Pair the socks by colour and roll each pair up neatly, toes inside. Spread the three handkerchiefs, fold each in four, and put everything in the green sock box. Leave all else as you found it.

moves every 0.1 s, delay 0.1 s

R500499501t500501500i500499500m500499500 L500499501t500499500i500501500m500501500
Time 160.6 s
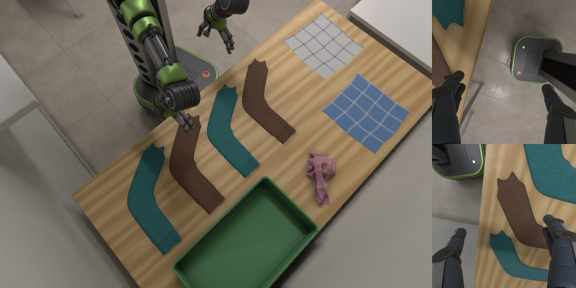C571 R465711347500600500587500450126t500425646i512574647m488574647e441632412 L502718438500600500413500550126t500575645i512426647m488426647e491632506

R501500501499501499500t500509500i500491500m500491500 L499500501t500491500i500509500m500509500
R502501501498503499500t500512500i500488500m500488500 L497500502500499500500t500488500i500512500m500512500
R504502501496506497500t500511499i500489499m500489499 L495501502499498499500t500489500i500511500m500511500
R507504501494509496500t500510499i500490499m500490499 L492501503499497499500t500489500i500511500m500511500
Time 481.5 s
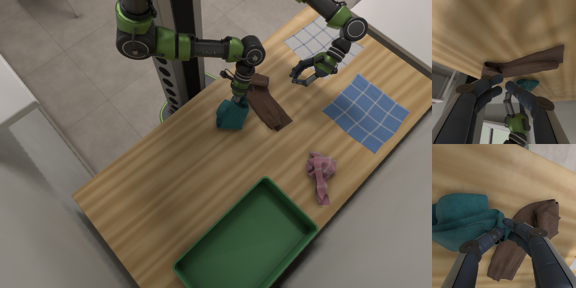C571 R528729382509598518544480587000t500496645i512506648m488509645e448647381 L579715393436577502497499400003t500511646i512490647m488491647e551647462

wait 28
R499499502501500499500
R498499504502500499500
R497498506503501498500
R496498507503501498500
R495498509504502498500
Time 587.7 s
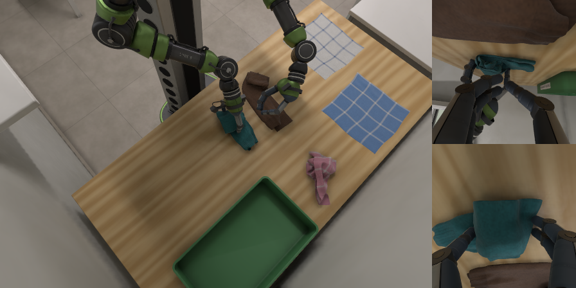C571 R519737361503600492458508590083t500450645i512549647m488550647e434642386 L547722363429559461548500412004t500511646i512490646m488490647e538650466

Rt500512500i500488500m500488500
R499500502t500512500i500488500m500488500
R499500503t500512500i500488500m500488500
Rt500512500i500488500m500488500
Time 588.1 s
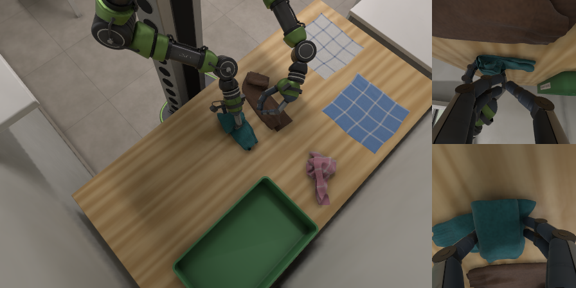C571 R519737361503600492458508590056t500464646i512536647m488536647e434642385 L547722363429559461548500412004t500511646i512490646m488490647e538650466

R499500503t500512500i500488500m500488500
Rt500512500i500488500m500488500
R498499503t500512500i500487500m500487500
Rt500512500i500487500m500487500
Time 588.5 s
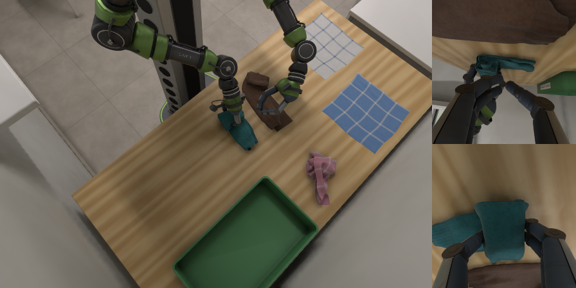C571 R519737362503600492458508590028t500477646i512523647m488522647e434642385 L547722363429559461548500412004t500511646i512490646m488490647e538650466

R498500503t500506498i500495498m500495498
Rt500517493i500487495m500487495
Rt500525488i500480492m500481492
R499500502t500523489i500481493m500482493
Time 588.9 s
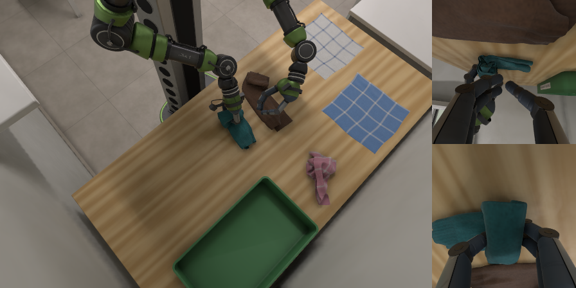C571 R518737362503600492458508590008t500488643i512513645m488513645e434642384 L547722363429559461548500412004t500511646i512490646m488490647e538650466

R499500503
R499500503t500518491
R499500503t500517492i500486495m500485495
Ri500487495m500486495
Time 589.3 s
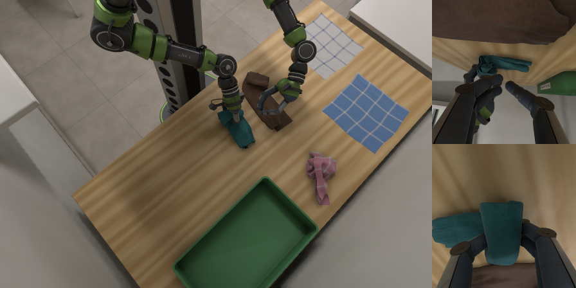C571 R518738363503600492458508590007t500488643i512512645m488513645e434641383 L547722363429559461548500412004t500511646i512490646m488490647e538650466

R498500503t500516492
Rt500515493i500488495m500487495
R498500503m500488495
Rt500514494i500489496
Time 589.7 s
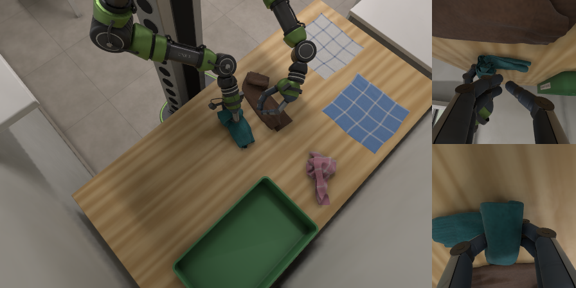C571 R518738364503600492458508590007t500488643i512512645m488513645e433641383 L547722363429559461548500412004t500511646i512490646m488490647e538650466

R499500502
R499500502m500489496
R499500503
R498500503t500514494
